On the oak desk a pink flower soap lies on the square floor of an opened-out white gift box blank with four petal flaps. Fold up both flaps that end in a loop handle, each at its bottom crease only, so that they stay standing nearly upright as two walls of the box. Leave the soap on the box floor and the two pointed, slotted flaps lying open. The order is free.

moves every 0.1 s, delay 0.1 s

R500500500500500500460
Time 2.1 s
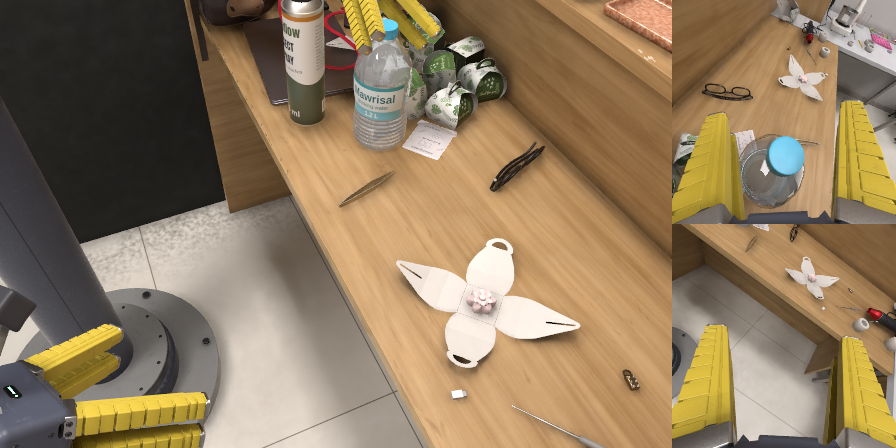C548 R455621315563555555575475438110e332600283 L522615445547545424431464437110e428613540

R508500503500501500460 L503493499
R520501507499502500460 L508481497501501499500
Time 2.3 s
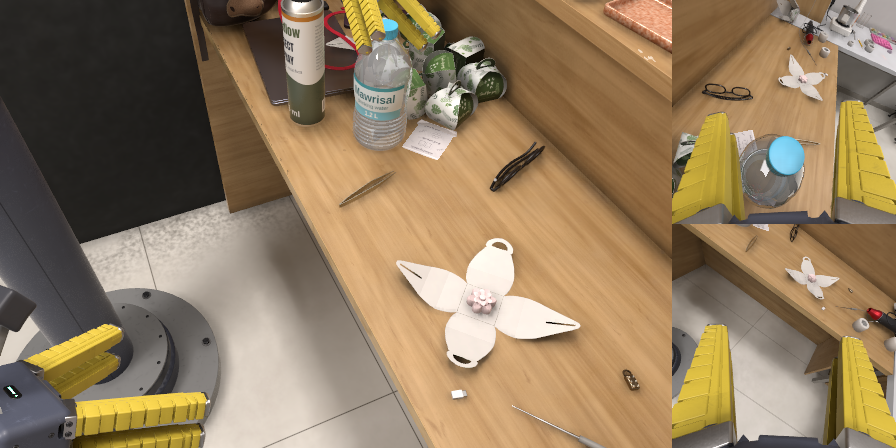C548 R455621315563555555575475438110e332600283 L522615445547545424431464437110e428613540

R534502512498502499500 L514469492502503498500
R543503515497503498460 L519461487504505497460
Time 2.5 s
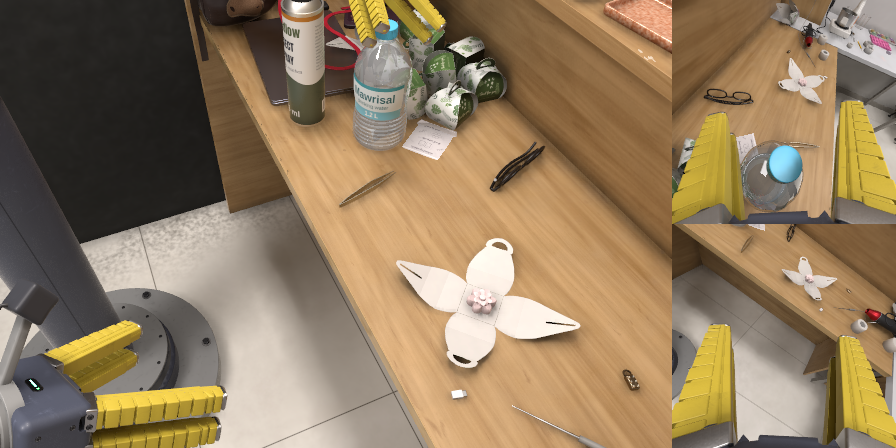C548 R461621316564555554574475437101e336601284 L524610444547545424430465437110e431612540

R549504516496504498460 L522461479506508495460
R551506516496505499460 L524466471508511493460
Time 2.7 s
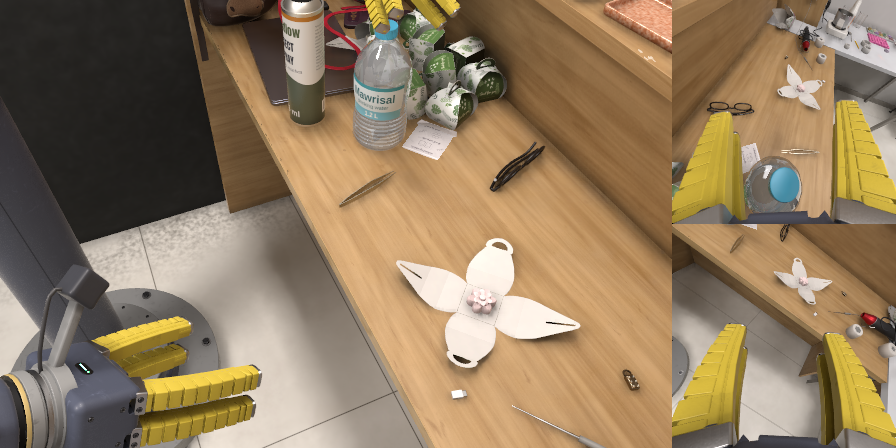C548 R470622319566555551572473437076e343602286 L528602441545546423427469439099e439607540

R552506516496505499460 L523478466510512492460
R551508516496505498460e544507526 L521489464510513492460
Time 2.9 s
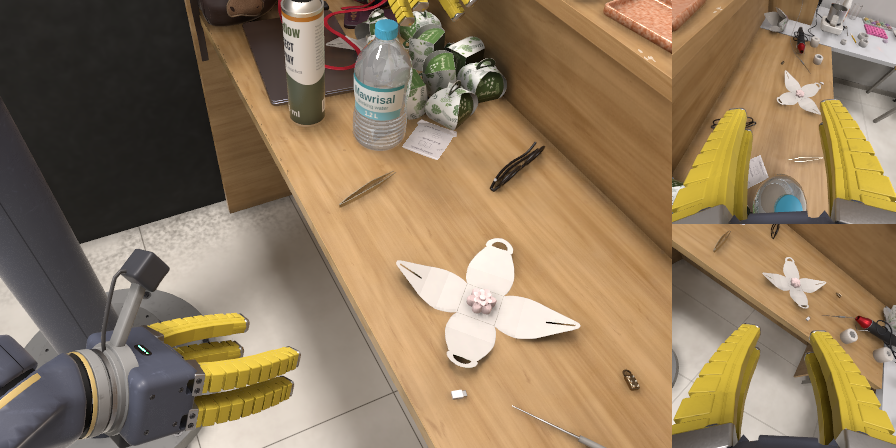C548 R480623322567556548570471435048e353603289 L533596434541549423421477444073e451600539

R551510515496505498460 L518499465510513492460
R551513515496506498472 L517505465510513492460
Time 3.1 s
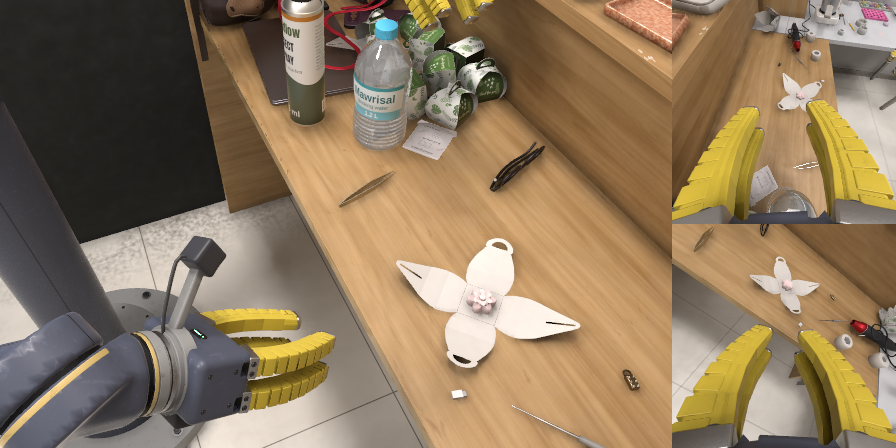C548 R491625326569556545568468434021e362604294 L537595427536552423415485450046e462594536

R550514514496506498500 L516510466510513492461
R549517513495506498500 L515513467510514492500e528497468
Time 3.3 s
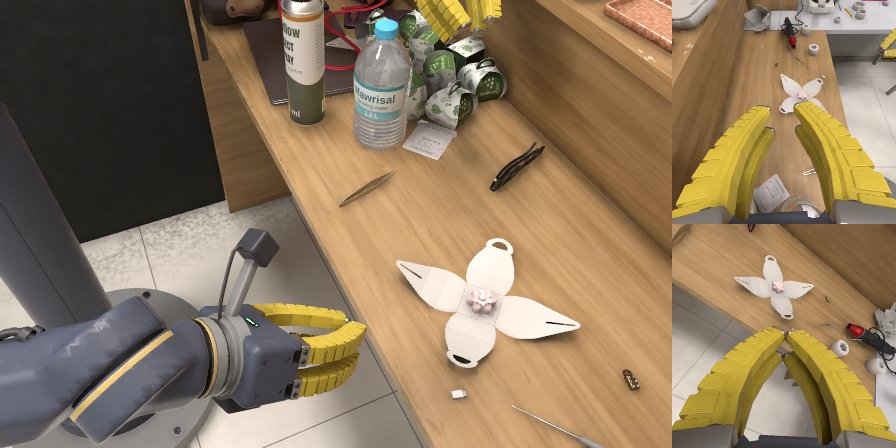C548 R502628329572557541565466433000e371605300 L541596420533556424410494457018e469590531

R548521511495506498500 L515516468510514491500
R547525510495506498500 L515518469510513491500
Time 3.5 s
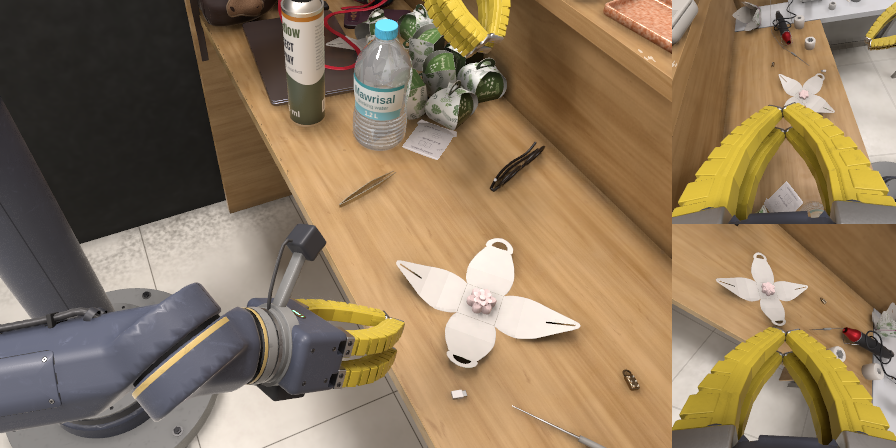C548 R512631331574557536563463431000e380605306 L544599413528560425406502466000e475589525

R544530507495507498500 L516519471510513492500
R540535505495507498500 L516520473510513492500
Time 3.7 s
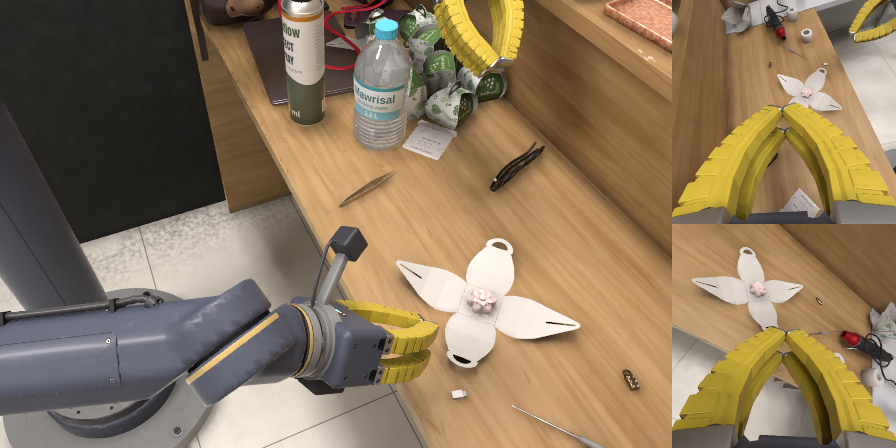C548 R521636333575557532560460430000e388604313 L547602407526563427404510475000e480589518

R532536502495507498500 L514518478509512493500
R523531500496505498500 L511514483508509494500
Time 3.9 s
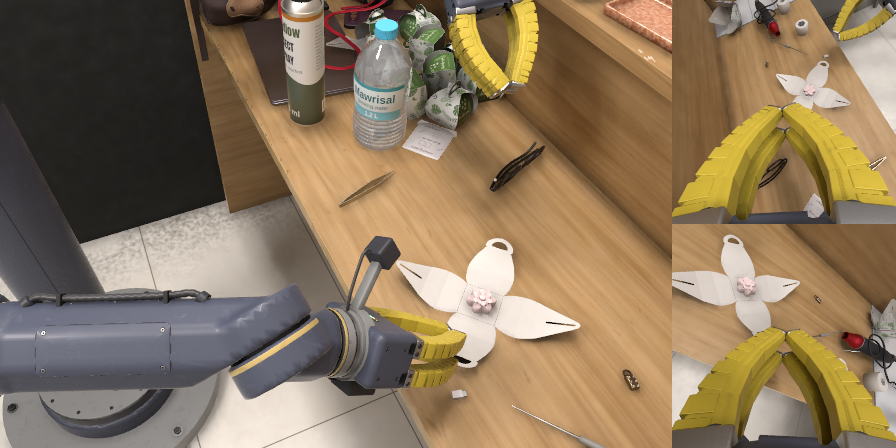C548 R529644334577557527556457429000e396603321 L550606401522567429403517485000e484588511

R513521498497504498500 L508509490505505496500
R506510497 L503504496502502498500
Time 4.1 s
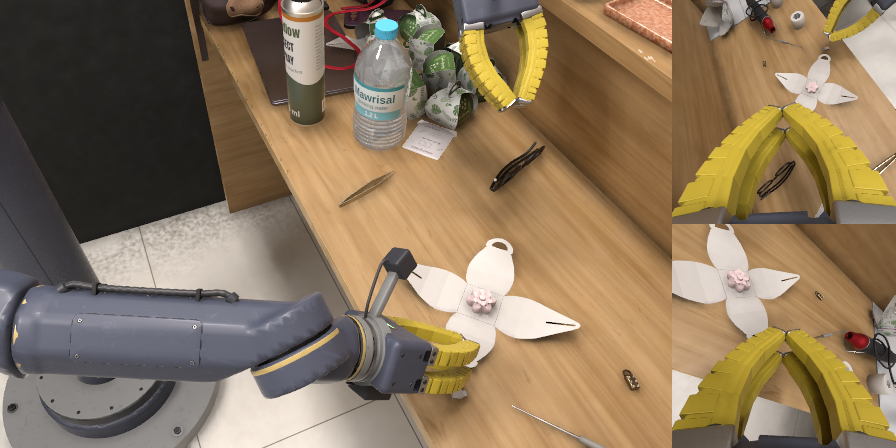C548 R533650334579557524554455429000e401602327 L552609398521570431403521492000e487587506

R501503498499501500500
hold
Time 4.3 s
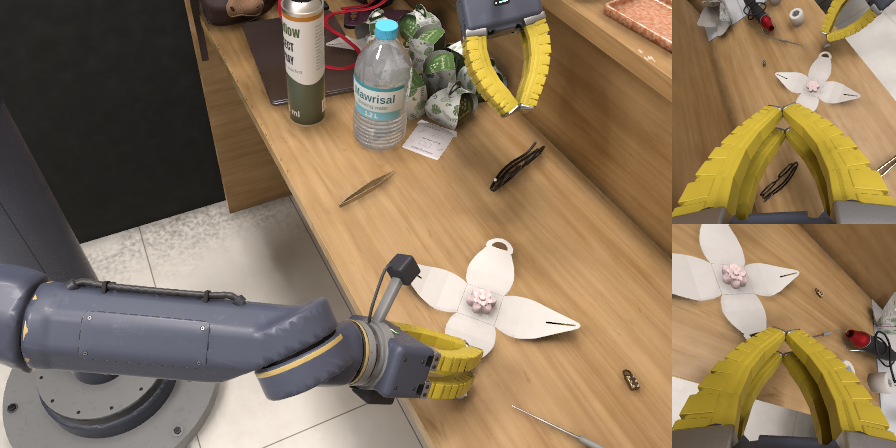C548 R534651334580556522552454428000e402602329 L553610398521570431403522493000e488587504

hold
Le502495502
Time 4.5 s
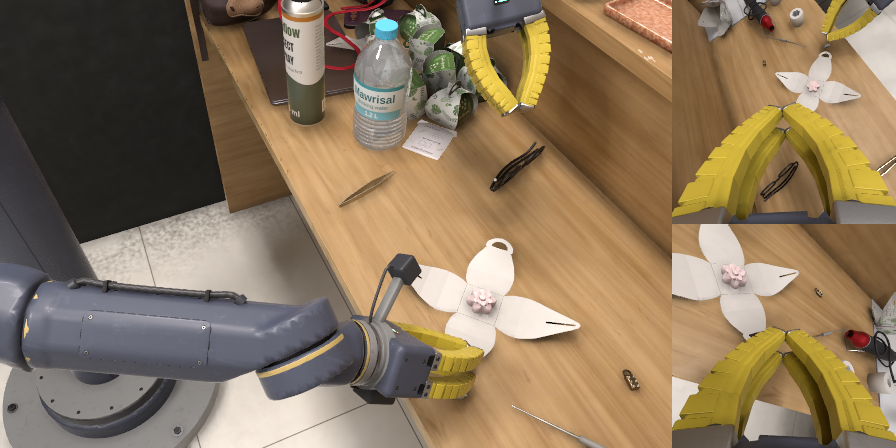C548 R534651333579557522553454428000e403601329 L553610398521570431403522493000e488587504

Le505485507
Le507477510
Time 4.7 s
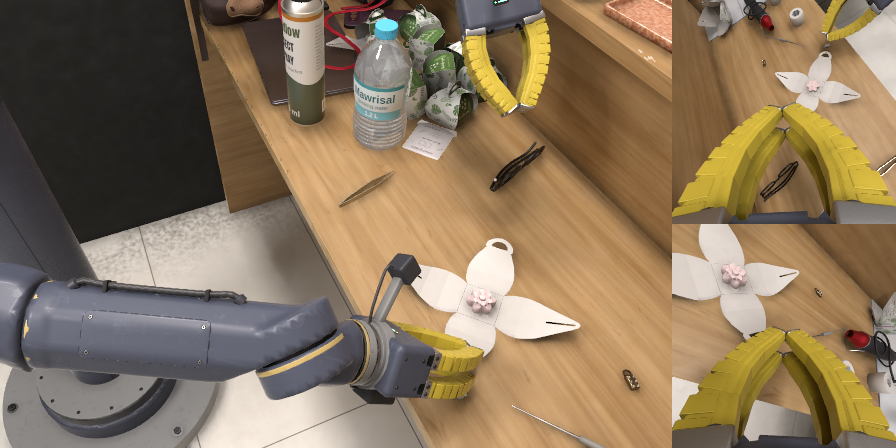C548 R534651333579557522553454428000e403601329 L552610398521570432403522493000e488586505

L500500500e508475510
Le508475509
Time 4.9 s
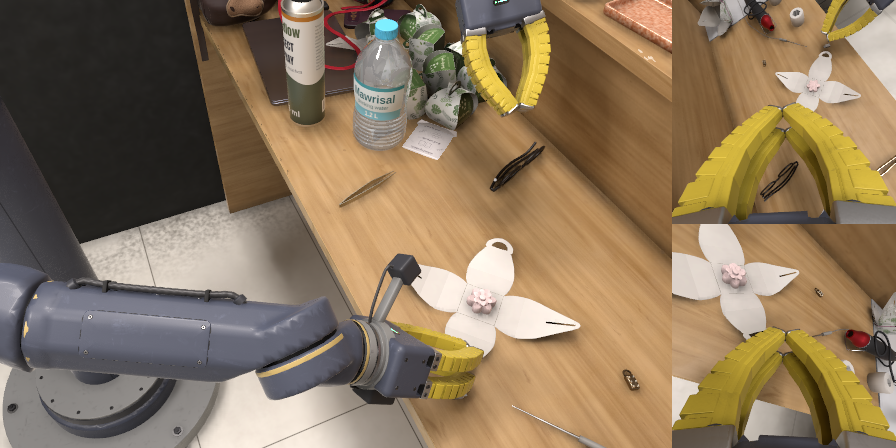C548 R534651333579557522553454428000e403601329 L553610398521570432403522493000e490581507

Le507475508
Le507475507
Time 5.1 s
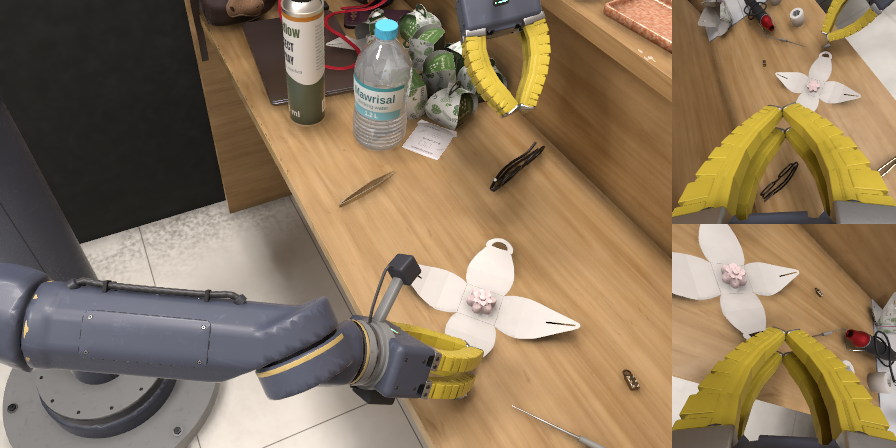C548 R534651333579557522553454428000e403601329 L552610397521570432403522493000e491576509

Le507476505
Le506476504
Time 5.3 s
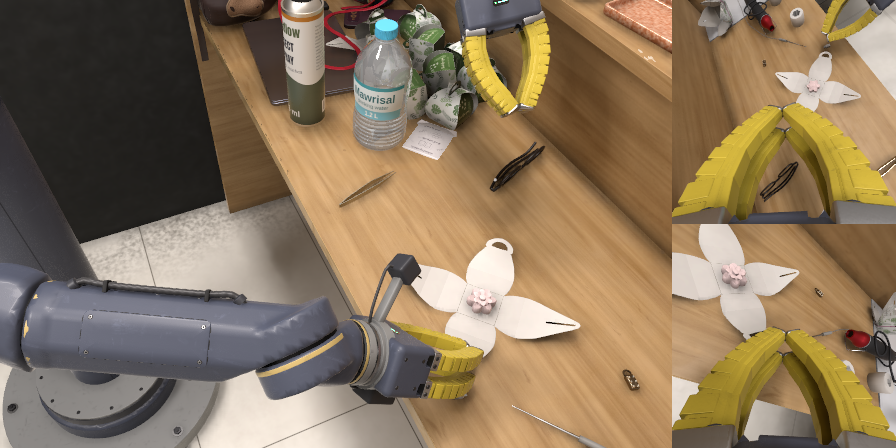C548 R534651333579557522553454428000e403601329 L553610398521570432403522493000e492571510

Le506477503
Le505478502
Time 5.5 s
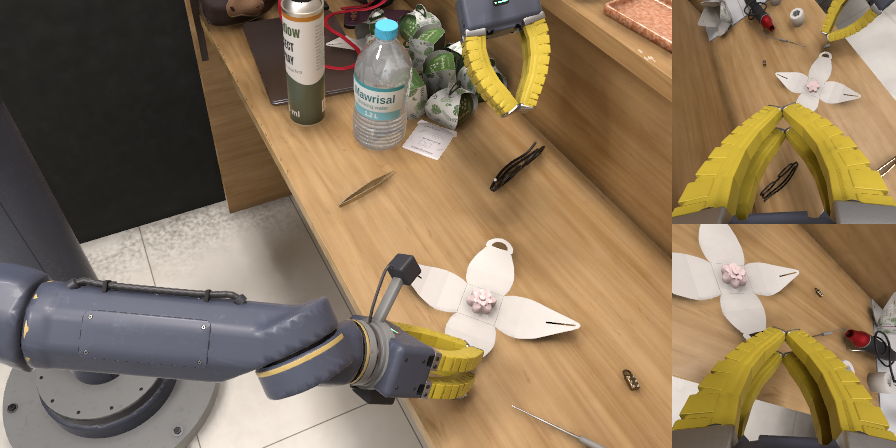C548 R534651333579557522553454428000e403601329 L553610398521570432403522493000e494566511

Le505479501
Le505479500
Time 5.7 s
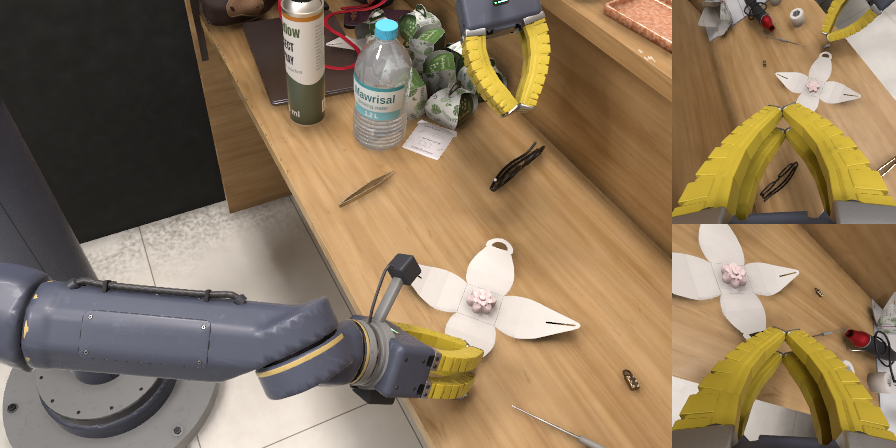C548 R534651333579557522553454428000e403601329 L552610398521570431403522493000e495562511

Le505479500
Le505479499
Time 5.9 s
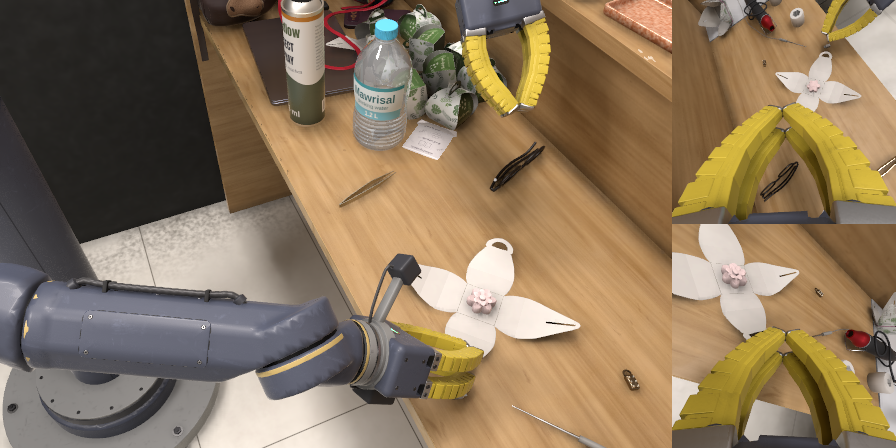C548 R534651333579557522553454428000e403601329 L553610398521570431403522493000e496558512

Le505479498
Le504480497
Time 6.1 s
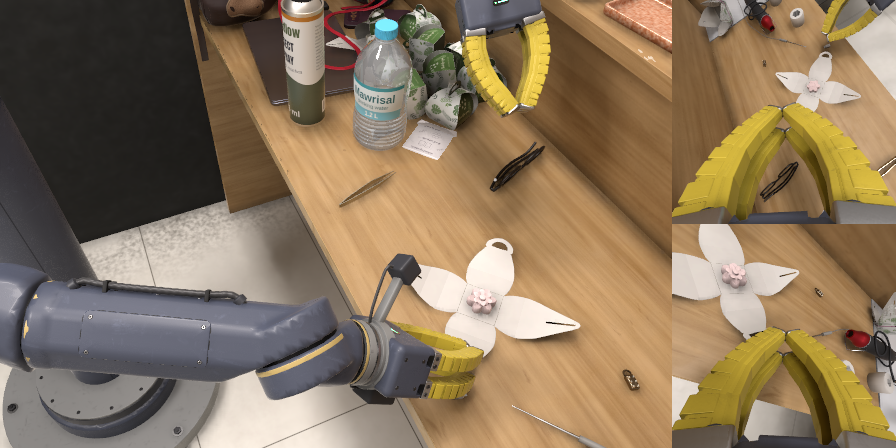C548 R534651333579557522553454428000e403601329 L552610398521570431403522493000e497553511

Le504480497
Le504480496
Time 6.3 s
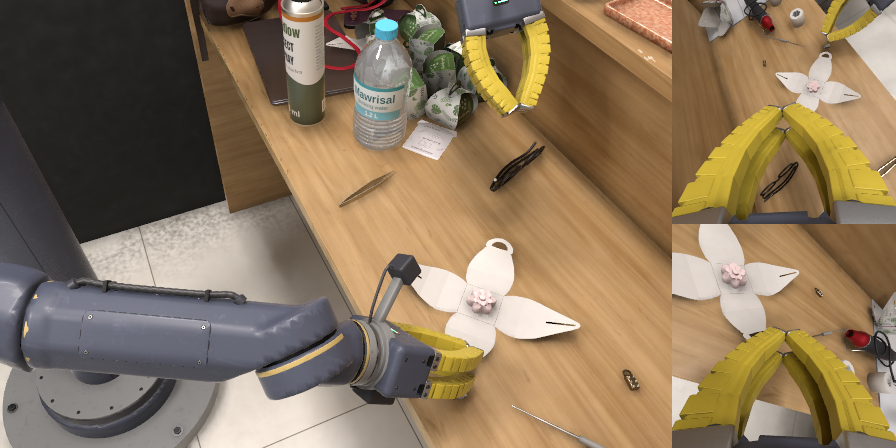C548 R534651333579557522553454428000e403601329 L552610398521570431403522493000e498549511

Le504480495
Le504480495
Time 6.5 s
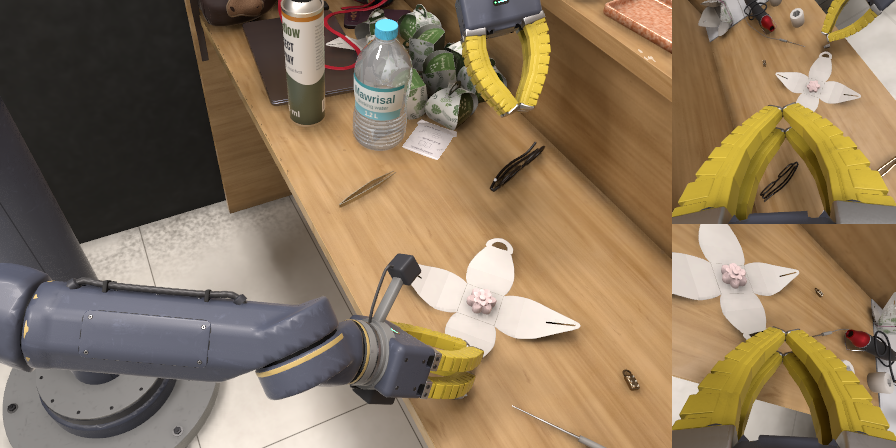C548 R534651333579557522553454428000e403601329 L553610398521570431403522493000e498545510

Le503481494
hold
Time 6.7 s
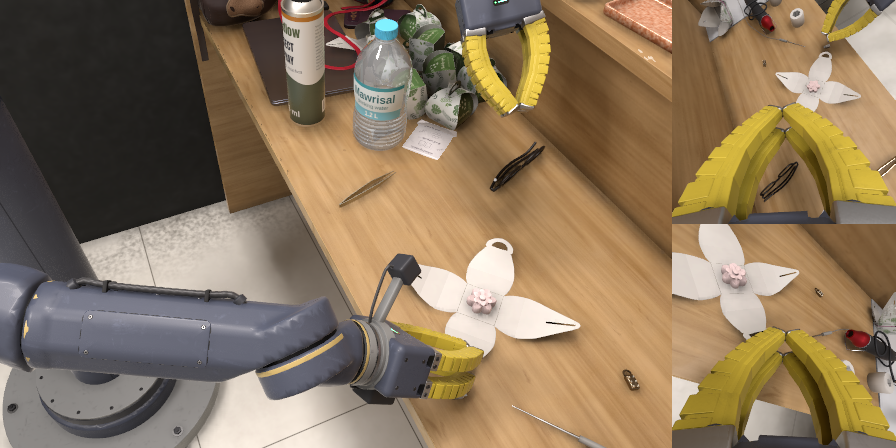C548 R534651333579557522553454428000e403601329 L553610398521570431403522493000e499541509

hold
hold
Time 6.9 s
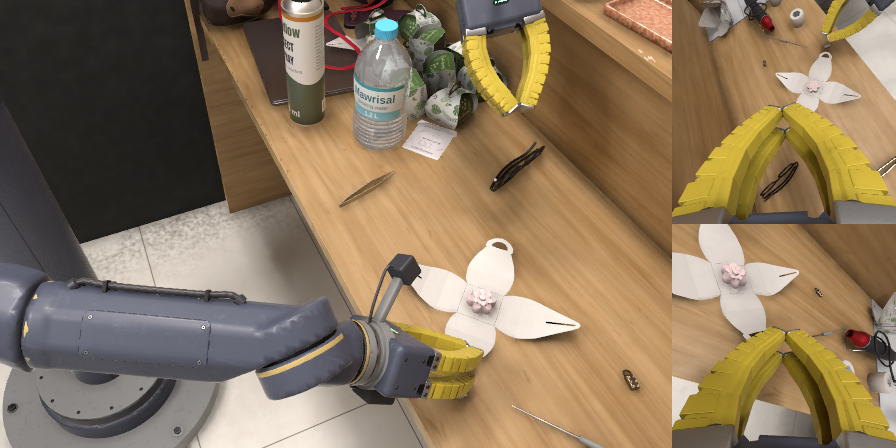C548 R534651333579557522553454428000e403601329 L553610398521570431403522493000e500538508

hold
L505510495502502499500
L509522490504505497500
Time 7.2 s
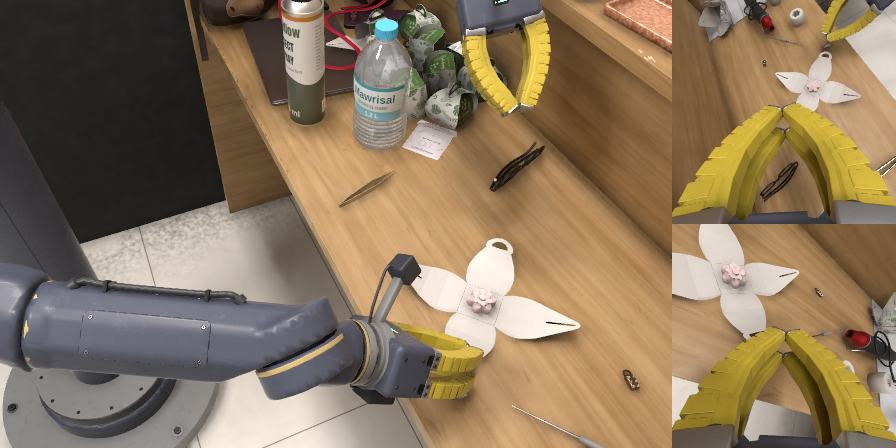C548 R534651333579557522553454428000e403601329 L553610398521570431403522493000e500538508

L512535486505507496500
L513543487506508495500
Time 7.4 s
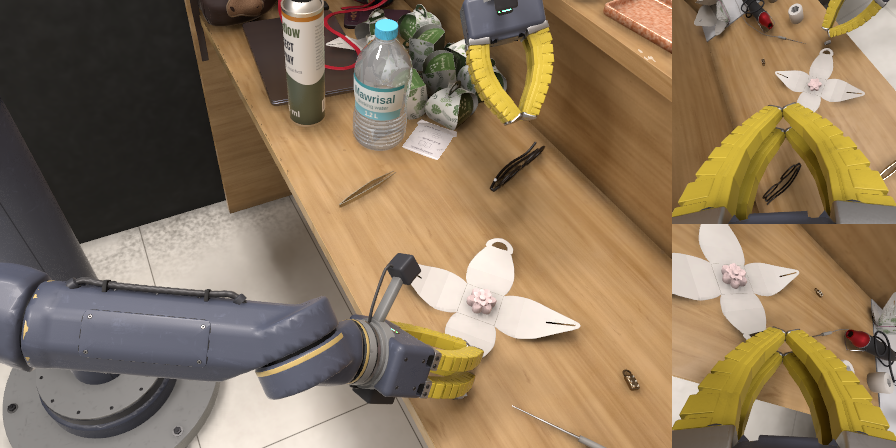C548 R534651333579557522553454428000e403601329 L554614396520571433403524497000e501540504

L513548489506507495500e507524468
L511550491506507495500e505526470
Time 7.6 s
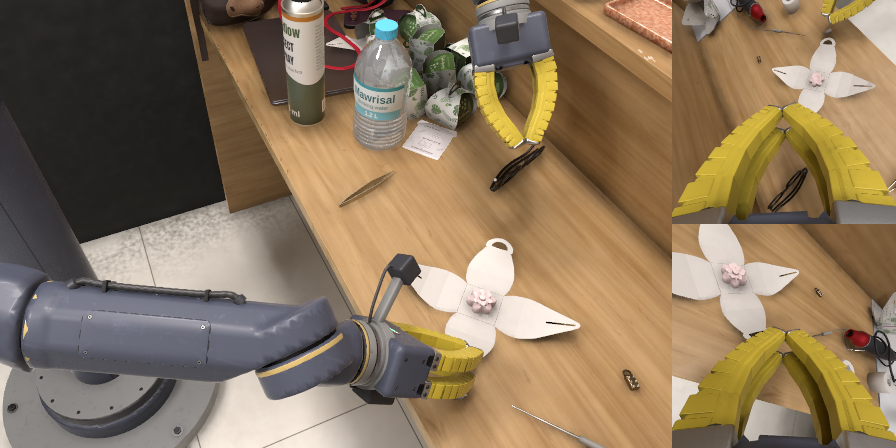C548 R534651333579557522553454428000e403601329 L557622393518573434404527503000e503545498

L508550494506507495500e502528473
L506550497505507495500e500530476
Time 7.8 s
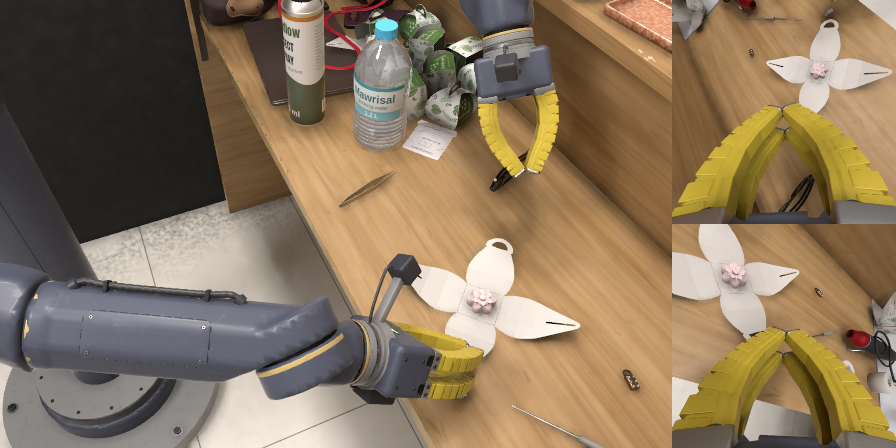C548 R534651333579557522553454428000e403601329 L559632391517575436405530509000e504550492

L504543498504505496500e498526481
L503532500503503497500
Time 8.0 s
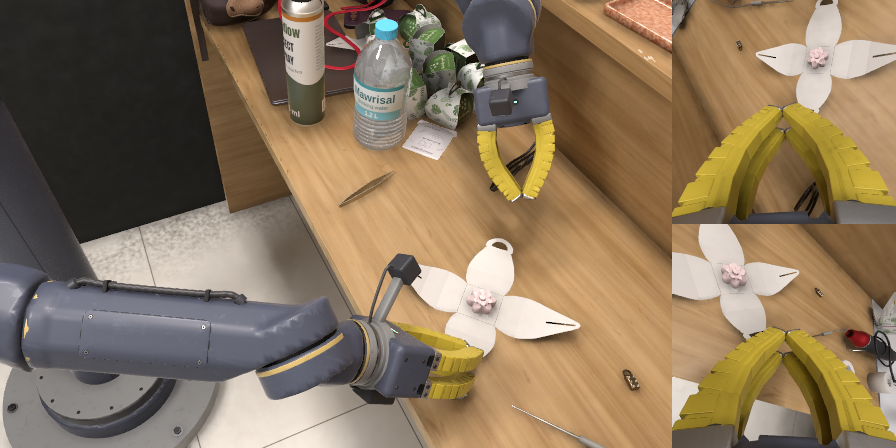C548 R534651333579557522553454428000e403601329 L560643390517577438407533516000e504557487

L502517500502501498500
hold
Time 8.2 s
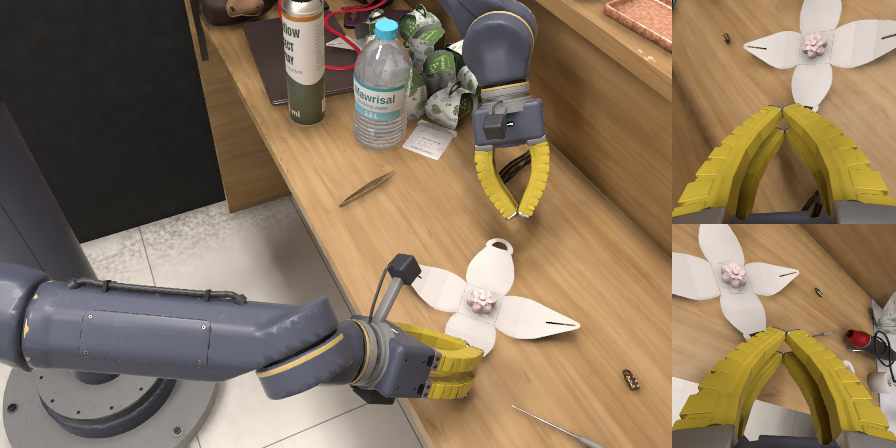C548 R534651333579557522553454428000e403601329 L561650390517578440408534519000e503562484

hold
hold
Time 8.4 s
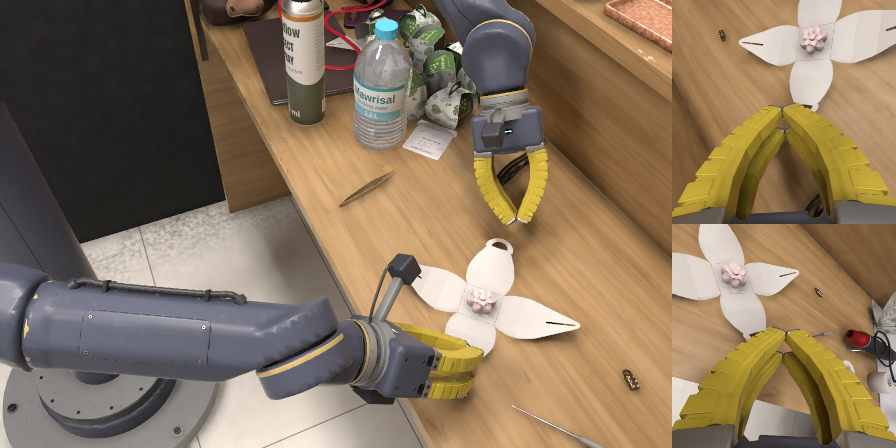C548 R534651333579557522553454428000e403601329 L561651390517578440408535519000e503563483

hold
R501510502 L499510499
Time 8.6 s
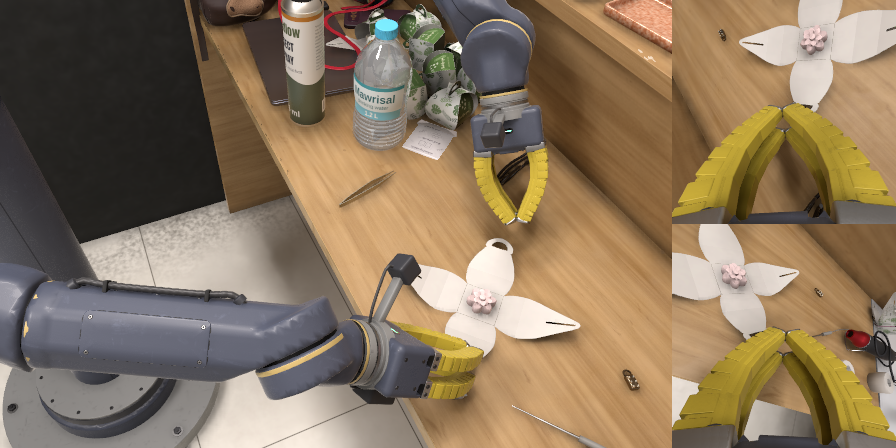C548 R534651333579557522553454428000e403601329 L561651390517578440408535519000e503562483

R502519504 L498521497
R503521506 L497525496
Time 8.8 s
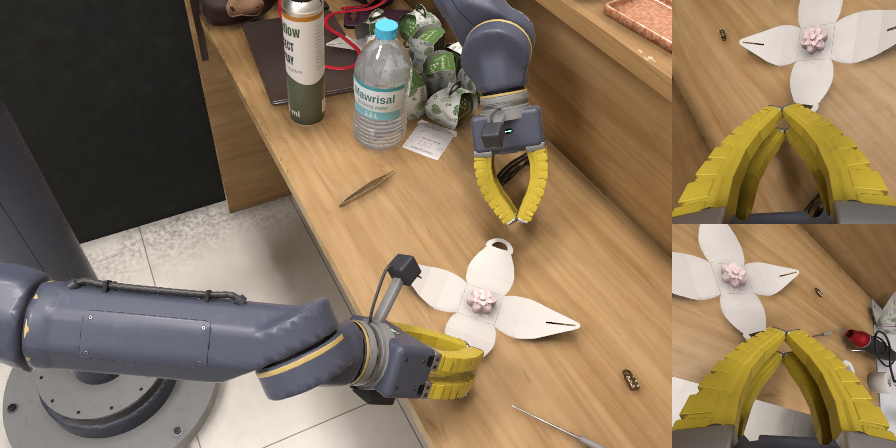C548 R534652333579557522553454428000e403601330 L561652390517578440408535519000e503563482

R503515506 L498519495
R503509507 L498510494
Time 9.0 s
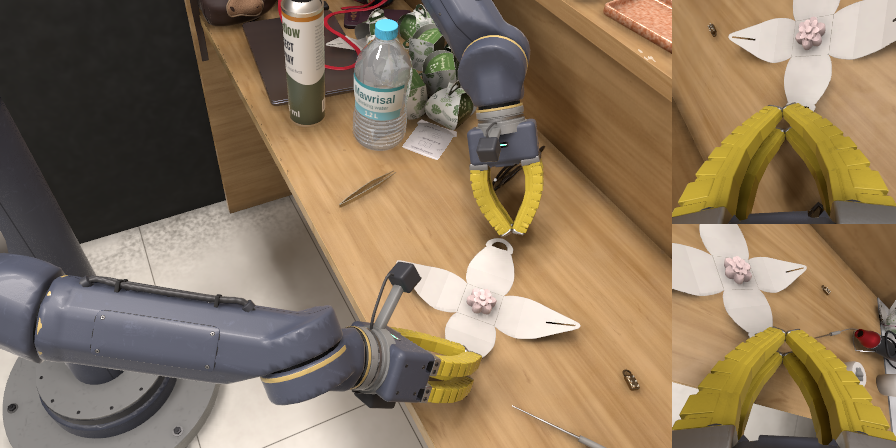C548 R535657335579557522553454428000e405601333 L561658389517578440408535519000e502567480

R504505506 L497505494
R503501505 L497501495
